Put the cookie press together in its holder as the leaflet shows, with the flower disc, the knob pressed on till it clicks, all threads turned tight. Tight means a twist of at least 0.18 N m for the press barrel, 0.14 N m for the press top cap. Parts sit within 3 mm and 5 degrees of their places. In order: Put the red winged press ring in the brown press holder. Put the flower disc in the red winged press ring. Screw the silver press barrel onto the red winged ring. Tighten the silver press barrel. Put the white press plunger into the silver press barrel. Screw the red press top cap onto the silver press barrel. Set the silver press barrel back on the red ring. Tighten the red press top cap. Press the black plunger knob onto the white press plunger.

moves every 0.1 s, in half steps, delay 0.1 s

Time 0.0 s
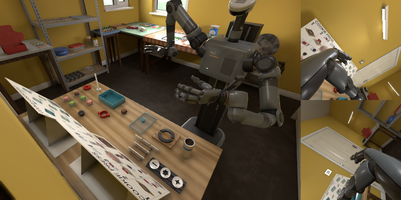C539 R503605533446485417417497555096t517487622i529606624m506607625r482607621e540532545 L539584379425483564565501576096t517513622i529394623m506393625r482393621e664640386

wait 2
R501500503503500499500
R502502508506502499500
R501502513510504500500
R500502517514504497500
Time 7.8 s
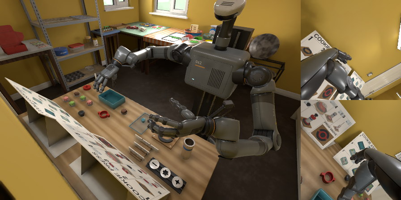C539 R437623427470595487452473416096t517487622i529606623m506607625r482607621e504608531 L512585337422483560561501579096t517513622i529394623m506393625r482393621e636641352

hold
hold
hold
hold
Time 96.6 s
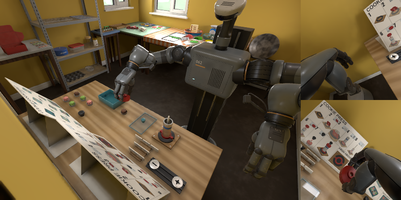C539 R470613392486598486450481416050t516512624i526578625m506579625r486543556e485613500 L580612308497600494549506587060t517492624i527415624m506416625r487460567e681563355

R619502451515474486500
R622504458512476489500
R622506461510478492500
R618512460506484495500t503521497m500488497
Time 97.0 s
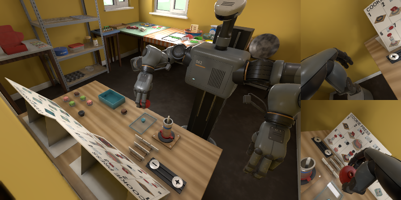C539 R496614382498600497465496406050t516512624i526578625m506579625r486543556e480611481 L580612308497600494549506587060t517492624i527415624m506416625r487460567e681563355

R605518461504490498500
R581526464
R554532467
R528534481
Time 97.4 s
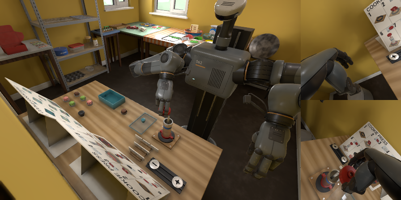C539 R518618373500600501473501404050t517512624i526578625m506579625r486543556e481612464 L580612308497600494549506587060t517492624i527415624m506416625r487460567e681563355

R509530494
R499518502
hold
hold
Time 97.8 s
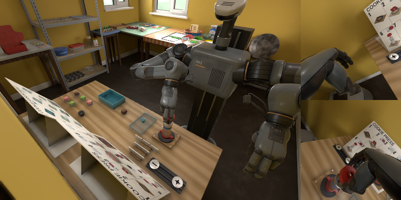C539 R522624371500600501473501404050t517512624i526578625m506579625r486543556e482615462 L580612308497600494549506587060t517492624i527415624m506416625r487460567e681563355

hold
R502502501
R504504505
R502508504
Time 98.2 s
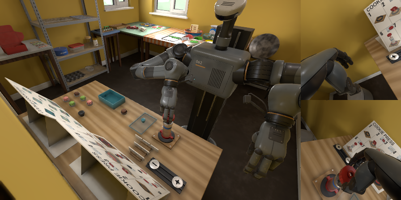C539 R522625371500600501473501404050t517512624i526578625m506579625r486543556e482615462 L580612308497600494549506587060t517492624i527415624m506416625r487460567e681563355

R501510503
R500512500
R500512500
hold
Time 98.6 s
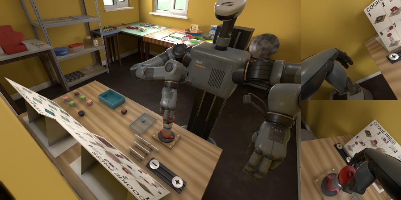C539 R522627371500600501473501404050t517512624i526578625m506579625r486543556e482616463 L580612308497600494549506587060t517492624i527415624m506416625r487460567e681563355

hold
hold
R500502500t501521497
hold
R499502502
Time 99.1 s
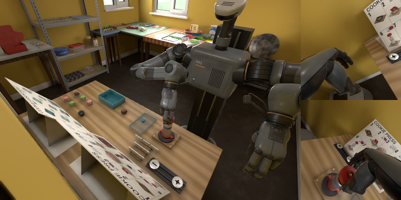C539 R522628371500600501473501404050t517512624i526578625m506579625r486543556e482616464 L580612308497600494549506587060t517492624i527415624m506416625r487460567e681563355

R499502502
R500504500
R500508500
hold
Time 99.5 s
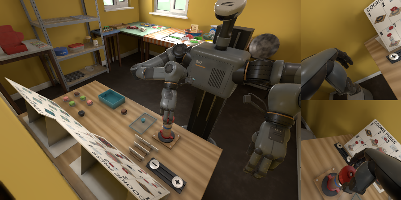C539 R522628371500600500473500404050t517512624i526578625m506579625r486543556e482616464 L580612308497600494549506587060t517492624i527415624m506416625r487460567e681563355

hold
R500506500
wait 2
R500502500
R500498500
R502498501
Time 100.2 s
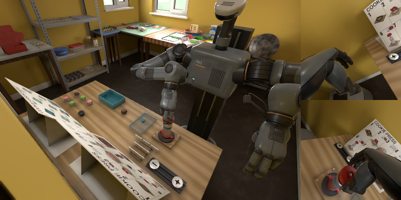C539 R522628371500600501473501404050t517512624i526578625m506579625r486543556e482616464 L580612308497600494549506587060t517492624i527415624m506416625r487460567e681563355

hold
hold
R502500501
R502504501
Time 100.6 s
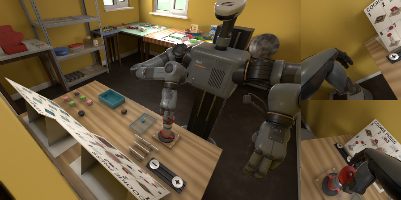C539 R522628372500600501473501404050t517512624i526578625m506579625r486543556e482616464 L580612308497600494549506587060t517492624i527415624m506416625r487460567e681563355

R500508500
hold
hold
hold
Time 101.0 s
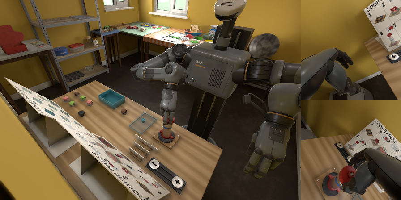C539 R522629372500600501473501404050t517512624i526578625m506579625r486543556e482617464 L580612308497600494549506587060t517492624i527415624m506416625r487460567e681563355

R500504500
R500508500
R500510500
R500508500
R500508500
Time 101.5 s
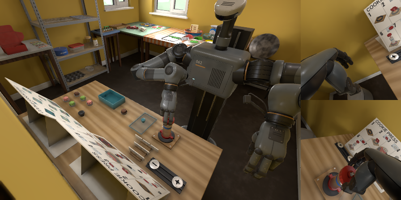C539 R522630371500600501473501404050t517512624i526578625m506579625r486543556e483617465 L580612308497600494549506587060t517492624i527415624m506416625r487460567e681563355

R500508500
R500506500
R499506502
hold
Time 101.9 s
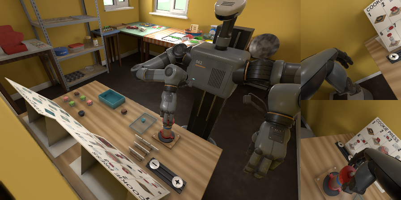C539 R522632371500600501473501404050t517512624i526578625m506578625r486543556e483618465 L580612308497600494549506587060t517492624i527415624m506416625r487460567e681563355

Rt500521497i500491499
hold
hold
R500502500
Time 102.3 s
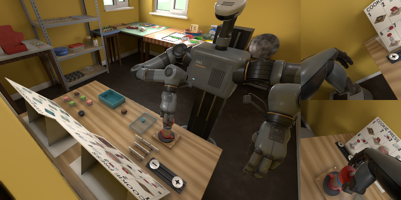C539 R522632372500600501473501404050t516512624i526578625m506579625r486543556e483618465 L580612308497600494549506587060t517492624i527415624m506416625r487460567e681563355

R500504500498506499500
R498504499500526500500
R496504499501548498500
R496504499501570498500
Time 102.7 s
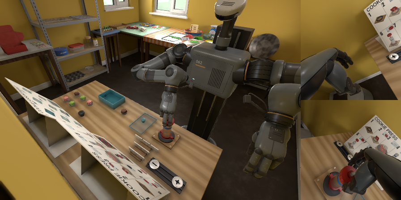C539 R522632372500600501465501406050t515512624i526577625m506579625r486543556e483619464 L580612309497600494549506587060t517492624i527415624m506416625r487460567e681563355

R496504499503586499500e517496429
R497506501503588499500e499444428
R497506501502584501500t503521497i500491499
R493508503503584502500
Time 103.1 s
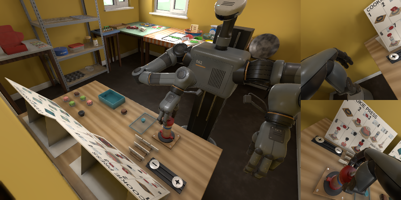C539 R522633371503600501420503440050t515512624i526577625m506579625r486543556e485615451 L580612308497600494549506587060t517492624i527415624m506416625r487460567e681562355

R491508506503590502500
R490508508502596501500
R491508506502598501500
R491506506503576502500e534422458
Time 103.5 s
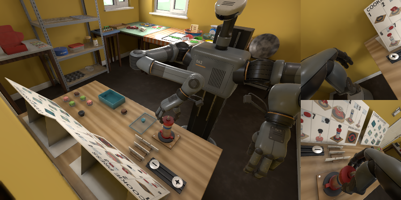C539 R522632371503600498400503500050t517511624i526577625m506578624r486543556e484583438 L581612308497600494549506587060t517492624i527415624m506416625r487460567e681562355

R494506505503542502500e520458478
R495506504502522501500e510484490
R495508504502514501500e507488493
R495508504502512501500e510482492
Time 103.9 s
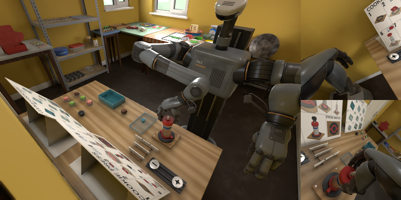C539 R522632372502600498408503538050t516510624i526576625m506577624r486543556e489572432 L581612308497600494549506587060t517492624i527415624m506416625r487460567e681562355

R496508502502512501500e512470494
R495508504502514501500e520452492
R503514507504512501500e545412485
R504516508507510500500e587364480
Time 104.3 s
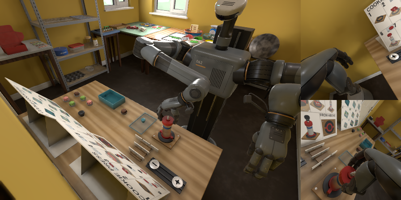C539 R522632372502600497411504546050t516510623i526576625m506577624r486543556e492565431 L581612308497600494549506587060t517492624i527415624m506416625r487460567e681562355

R487508508503516502500i500494499m500492498e608354488
R484504506499518502500e576414496
R487506505499516502500e529474496
R489508505502510501500
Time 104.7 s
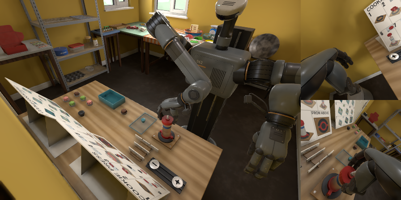C539 R522632372502600497416503554050t516510623i526576625m506577624r486543556e509540430 L581612308497600494549506587060t517492624i527415624m506416625r487460567e681562355

R492508504
hold
hold
hold
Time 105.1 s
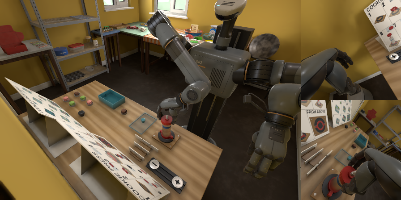C539 R522632372502600497419504558050t516510623i526576625m506577624r486543556e509540429 L581612308497600494549506587060t517492624i527415624m506416625r487460567e681562355

R495508504502502501500t502521498i500494499
Rt501510500i500498500m500496500
R498506503503502502500t500499500i500501500m500501500
R501506503507496505500
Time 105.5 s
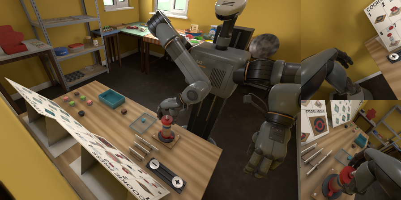C539 R522632372502600497419504559051t516509623i526576625m506577624r486543556e509540429 L581612308497600494549506587060t517492624i527415624m506416625r487460567e681562355

R502506501505474503500t500499500i500502500m500502500
R502504501503446502500t500499500i500503500m500503500
R502500501502422501500t500497500i500504500m500504500
R501500503501406498500t500495500i501510500m500508500r500498504e473480549
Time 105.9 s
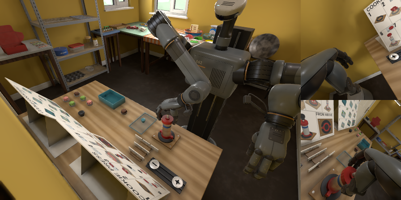C539 R522633372500600500409500542056t516506623i526578625m506579624r486543556e509539430 L580613308497600495549506587060t517492624i527415624m506416625r487460567e681562355

R501502503501398496500t501496500i501508500m500507500r500499505
R502502501501394496500r500499505e456490574
R503502499501394496500t501500500r500499506
R504502501501394496500t500502500
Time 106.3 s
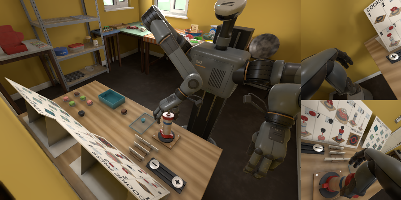C539 R522633372500600500404500471070t517501623i527587625m506587624r487541561e502536442 L580612308497600495549506587060t517492624i527415624m506416625r487460567e681562355

R505502503499396497500r500499504e447520590
R503502502499394497500t499503500
R503502502501394496500t499502501r500500501e466522581
R502502501501400496500t499502501
